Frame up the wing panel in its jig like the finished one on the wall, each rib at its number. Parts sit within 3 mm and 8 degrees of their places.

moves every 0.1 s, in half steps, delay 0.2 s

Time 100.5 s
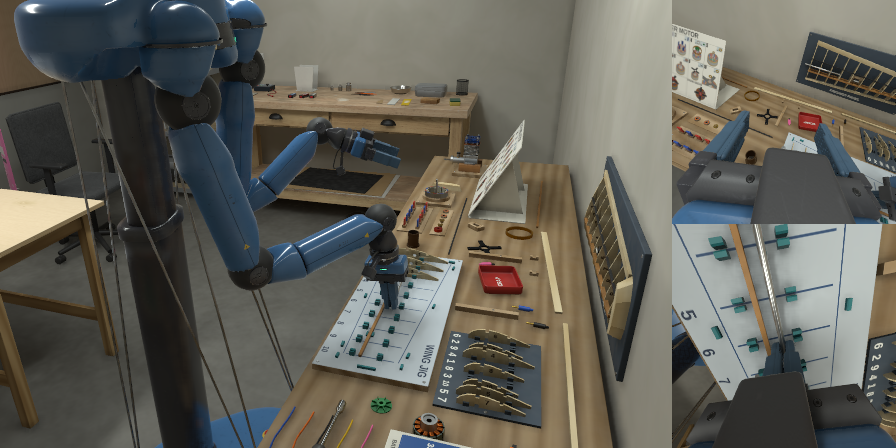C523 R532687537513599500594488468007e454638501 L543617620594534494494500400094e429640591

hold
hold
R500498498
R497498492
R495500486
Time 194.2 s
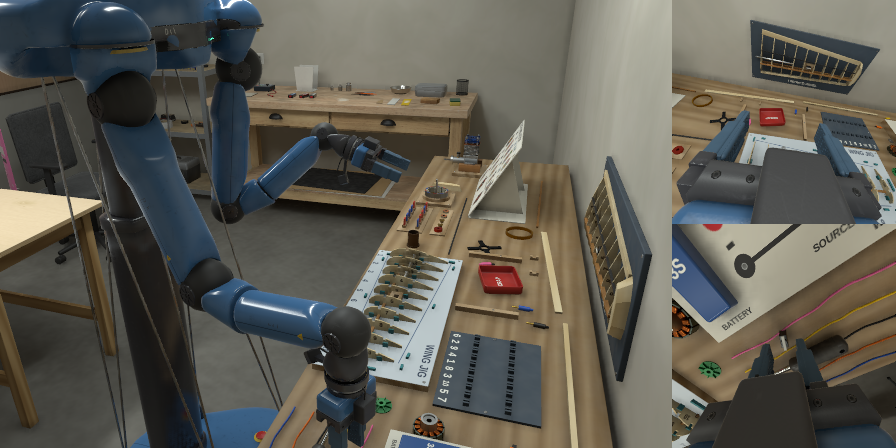C523 R502684419500600500436500423029e439630467 L544617590589534469467500406094e426640592

R500520500
R500510500
hold
hold
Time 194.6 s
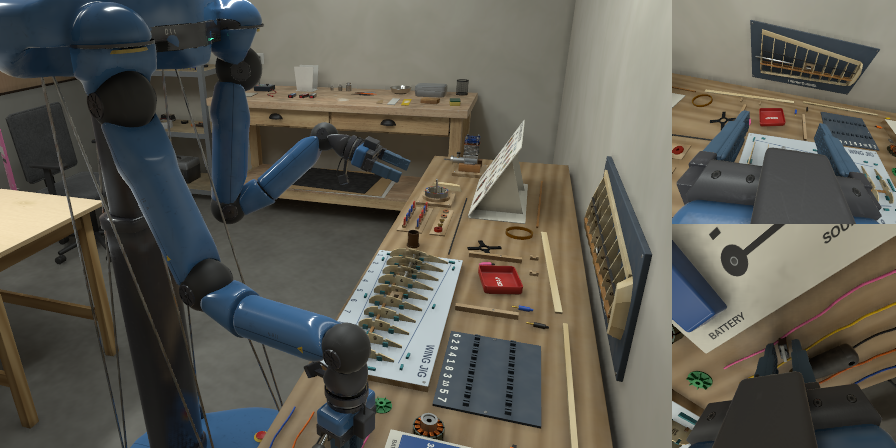C523 R502690419500600500436500423023e439630468 L544617590589534469467500406094e426640592

R500498500500500500477
hold
hold
hold
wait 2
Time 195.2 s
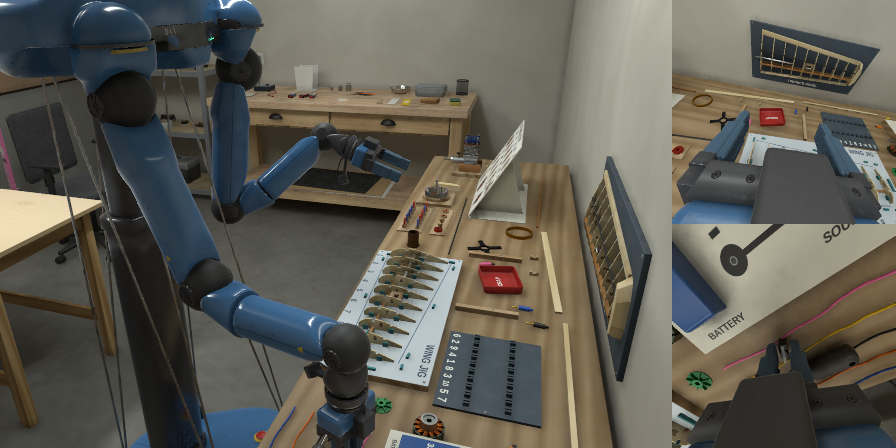C523 R502690419500600500436500423013e439630468 L544617590589534469467500406094e426640592

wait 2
R501478502
R501456502
R501440502
R501436508500502500500
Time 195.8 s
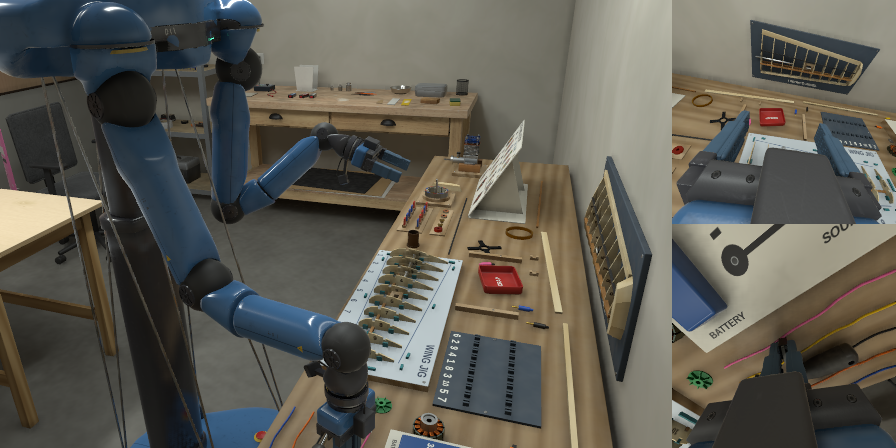C523 R502688419500600500436500423011e439630468 L544617590589534469467500406094e426640592

R509448537500510500500
R518466570500518500500
R526482591500524500500
R527494601500528500500
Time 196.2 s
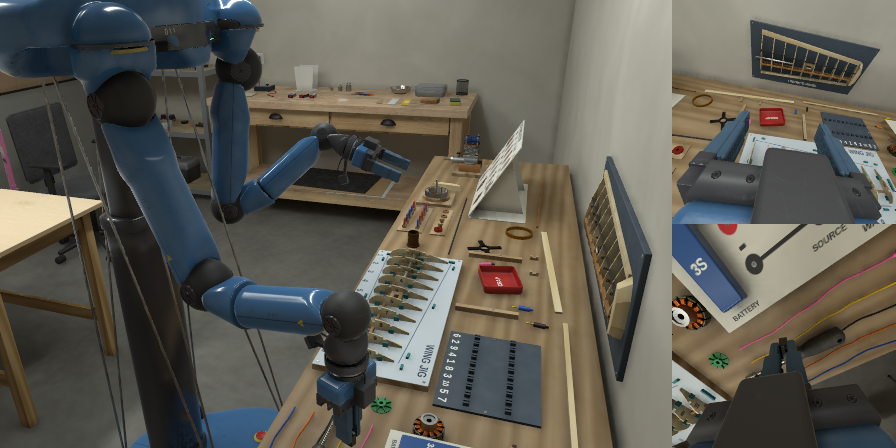C523 R503675423500600500434500425011e439631469 L544617590589534469467500406094e426640592

R528500603502528499500
R527500601502528499500
R527500601502528499500
R526502603502528499500
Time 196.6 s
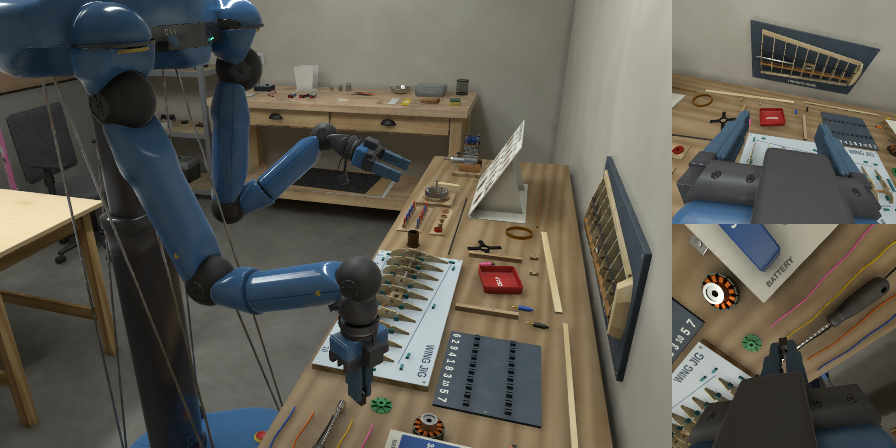C523 R509673444500600499420500440011e438633478 L544617590589534469467500406094e426640592

R526502603502528499500
R528500603501528497500
R528498603501528497500
R528496603502528499500
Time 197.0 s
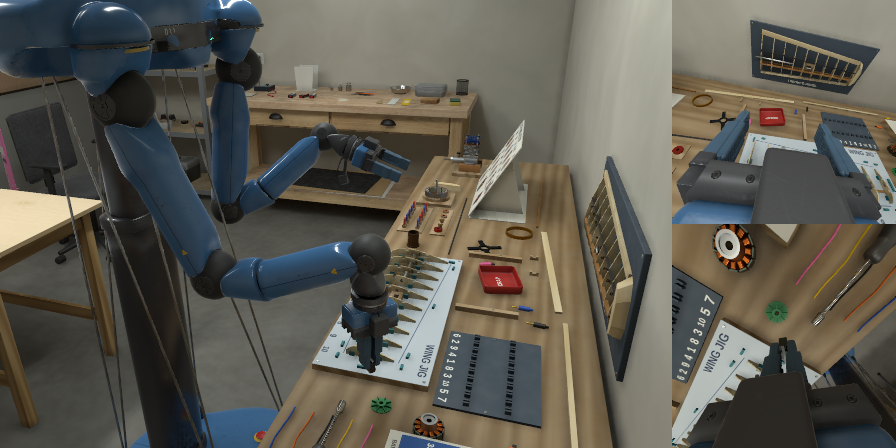C523 R515673467500600500409500459011e439634485 L544617590589534469467500406094e426640592

R528496603503528501500
R526496603500528500500
R526494603500528500500
R528492603502528499500
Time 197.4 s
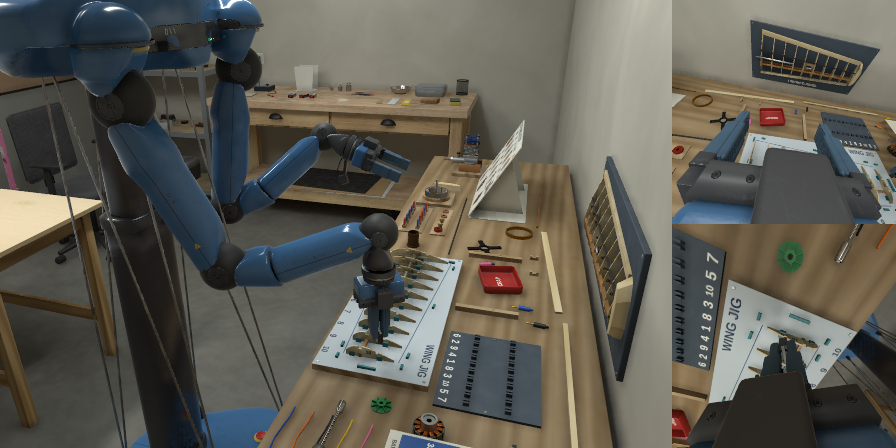C523 R521673490501600500402501479011e443633493 L544617590589534469467500406094e426640592

R528492603502528499500
R526494603502528499500
R525494601503528501500
R525494601503528501500
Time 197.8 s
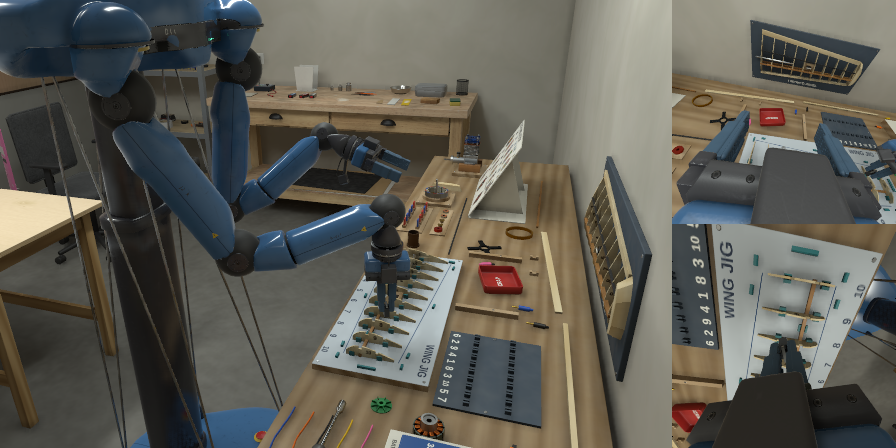C523 R527672514501600500400501501011e449629501 L544617590589534469467500405094e426640592

R527498601502528499500
R525506595500526500500
R516522571500518500500
R511536543502512499500
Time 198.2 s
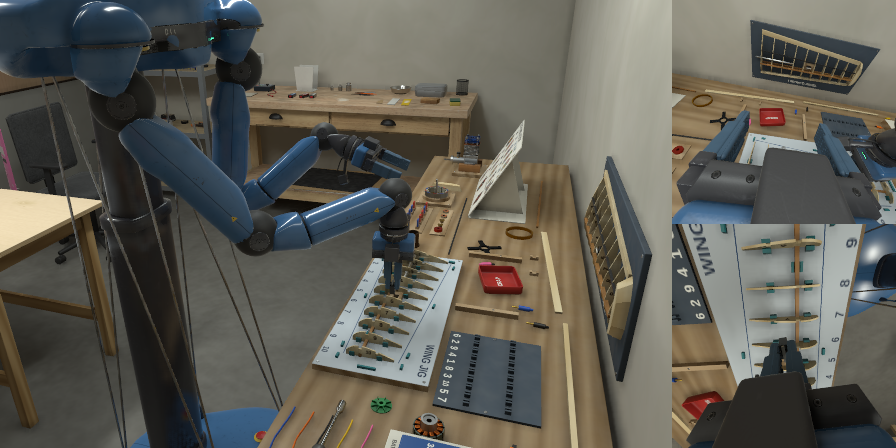C523 R532671537500600501403500522011e457622511 L544617590589534469467500405094e426640592

R505540520
R501534504
R499520498
hold
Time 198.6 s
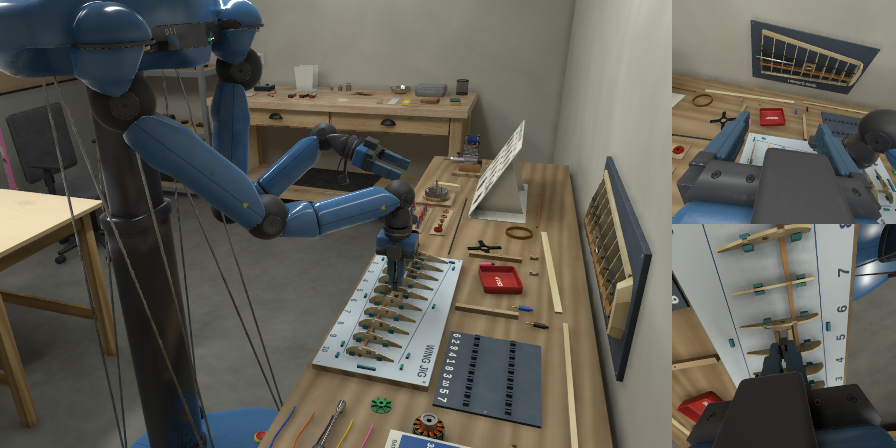C523 R535678548499600501405499532011e461617517 L544617590589534469467500406094e426640592

hold
hold
hold
hold
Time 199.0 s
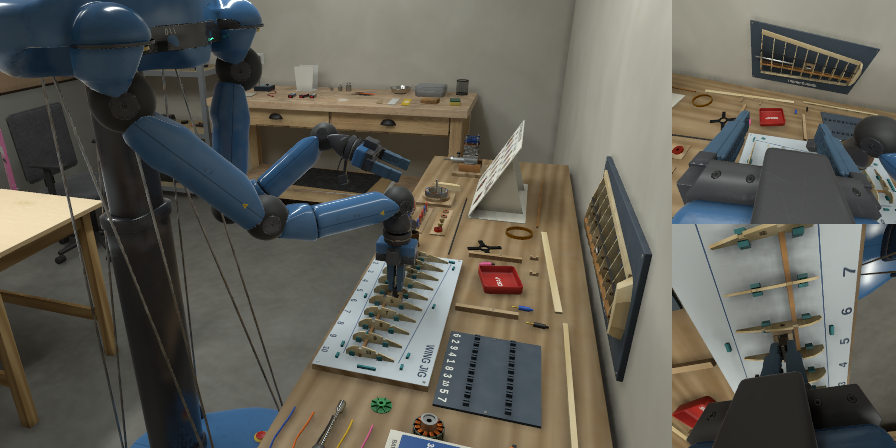C523 R535680548500600501405500532011e461617517 L544617590589534469467500406094e426640592

hold
R500506500
R501512502
R501516502
R500516500
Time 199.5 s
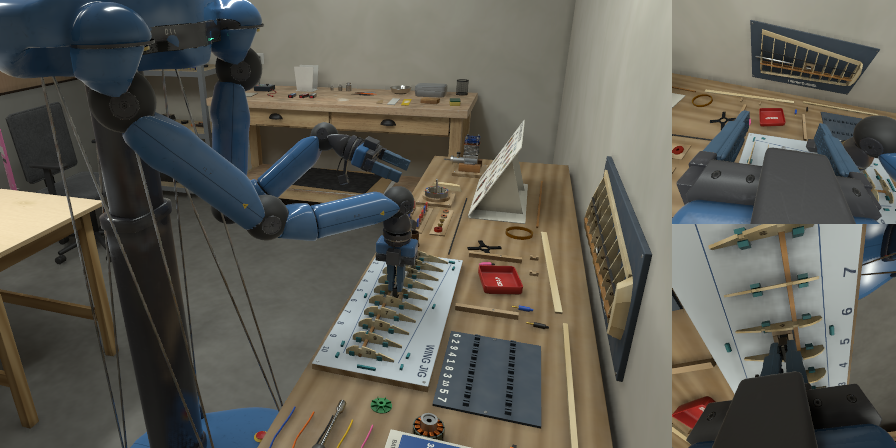C523 R535682548500600501405499532011e462617517 L544617590589534469467500406094e426640592

R500518500
R500516500
R500508500
R500502500
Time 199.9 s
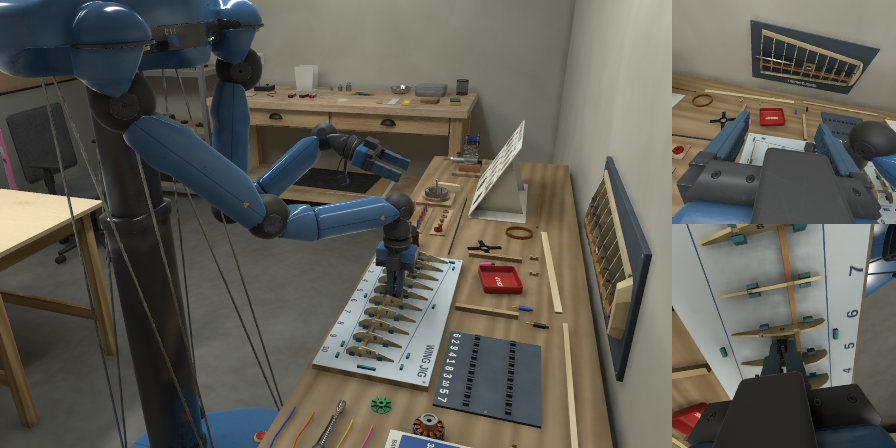C523 R535685548500600501405499532011e462617517 L544617590589534469467500406094e426640592

hold
hold
R500502500500500500512
hold
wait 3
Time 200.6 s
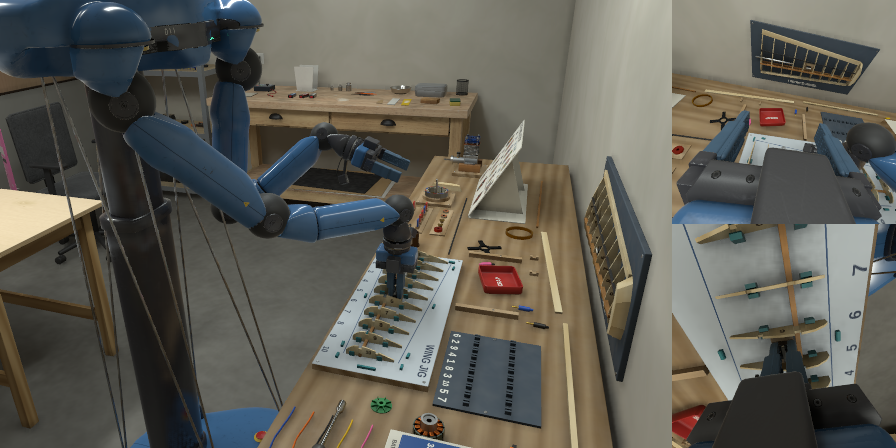C523 R535686548500600501405500532011e462617517 L544617590589534469467500406094e426640592

hold
hold
hold
R500476500 L514508504491494510460
R498450494499498498500 L531516508480486522460
